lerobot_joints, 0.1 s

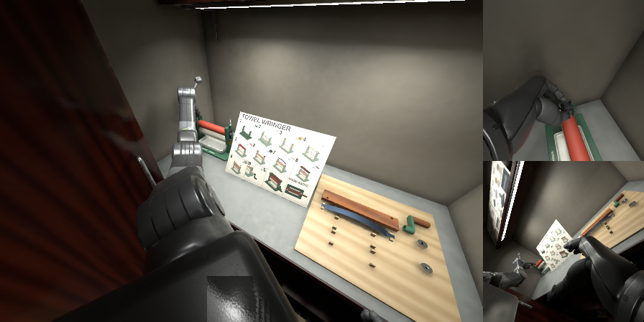R joints -31 12 -2 139 -86 58 -162, 197 -21 182, -28 96 6, 96 27 3, 96, tips 15 -12 123, 21 106 124, 4 106 125, -13 107 122, -28 104 102. L joints 16 63 61 50 2 -65 60, 188 953 194, 49 29 -82, 51 -86 0, 8, tips 15 -30 124, 15 -61 125, 7 -45 62, -10 -42 56, -22 -41 51. Torso joints 387. Base. Head 63 41. Camera 26 79 587, 34 67 -66, 89 -45 0
{"right_j1.pos": -31.1, "right_j2.pos": 12.2, "right_j3.pos": -2.4, "right_j4.pos": 138.9, "right_j5.pos": -86.1, "right_j6.pos": 58.0, "right_j7.pos": -162.2, "right_grip.pos": 100, "right_thumb_x.pos": 15.0, "right_thumb_y.pos": -12.0, "right_thumb_z.pos": 123.1, "right_index_x.pos": 21.1, "right_index_y.pos": 105.7, "right_index_z.pos": 124.2, "right_middle_x.pos": 4.0, "right_middle_y.pos": 106.3, "right_middle_z.pos": 125.3, "right_ring_x.pos": -12.5, "right_ring_y.pos": 106.7, "right_ring_z.pos": 121.6, "right_little_x.pos": -28.1, "right_little_y.pos": 104.4, "right_little_z.pos": 102.2, "left_j1.pos": 16.1, "left_j2.pos": 63.2, "left_j3.pos": 60.8, "left_j4.pos": 50.0, "left_j5.pos": 1.8, "left_j6.pos": -65.0, "left_j7.pos": 60.4, "left_grip.pos": 8, "left_thumb_x.pos": 15.2, "left_thumb_y.pos": -30.4, "left_thumb_z.pos": 124.1, "left_index_x.pos": 15.4, "left_index_y.pos": -61.0, "left_index_z.pos": 125.4, "left_middle_x.pos": 7.0, "left_middle_y.pos": -45.4, "left_middle_z.pos": 62.4, "left_ring_x.pos": -9.9, "left_ring_y.pos": -42.4, "left_ring_z.pos": 56.0, "left_little_x.pos": -21.8, "left_little_y.pos": -41.5, "left_little_z.pos": 50.8, "t1.pos": 387.3, "forward.pos": 0.0, "left.pos": 0.0, "turn_left.pos": 0.0, "pan.pos": 63.0, "tilt.pos": 41.3}

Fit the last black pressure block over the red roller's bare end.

{"right_j1.pos": -31.1, "right_j2.pos": 12.2, "right_j3.pos": -2.3, "right_j4.pos": 138.9, "right_j5.pos": -86.1, "right_j6.pos": 58.0, "right_j7.pos": -162.3, "right_grip.pos": 100, "right_thumb_x.pos": 14.9, "right_thumb_y.pos": -12.0, "right_thumb_z.pos": 123.1, "right_index_x.pos": 21.1, "right_index_y.pos": 105.6, "right_index_z.pos": 124.2, "right_middle_x.pos": 3.9, "right_middle_y.pos": 106.3, "right_middle_z.pos": 125.3, "right_ring_x.pos": -12.6, "right_ring_y.pos": 106.7, "right_ring_z.pos": 121.6, "right_little_x.pos": -28.2, "right_little_y.pos": 104.3, "right_little_z.pos": 102.2, "left_j1.pos": 16.2, "left_j2.pos": 63.1, "left_j3.pos": 61.1, "left_j4.pos": 49.1, "left_j5.pos": 2.0, "left_j6.pos": -64.7, "left_j7.pos": 60.2, "left_grip.pos": 0, "left_thumb_x.pos": 17.0, "left_thumb_y.pos": -49.8, "left_thumb_z.pos": 117.2, "left_index_x.pos": 18.5, "left_index_y.pos": -42.0, "left_index_z.pos": 118.0, "left_middle_x.pos": 6.9, "left_middle_y.pos": -45.5, "left_middle_z.pos": 62.4, "left_ring_x.pos": -10.4, "left_ring_y.pos": -41.9, "left_ring_z.pos": 56.7, "left_little_x.pos": -21.4, "left_little_y.pos": -41.5, "left_little_z.pos": 50.7, "t1.pos": 387.3, "forward.pos": 0.0, "left.pos": 0.0, "turn_left.pos": 0.0, "pan.pos": 63.0, "tilt.pos": 41.3}
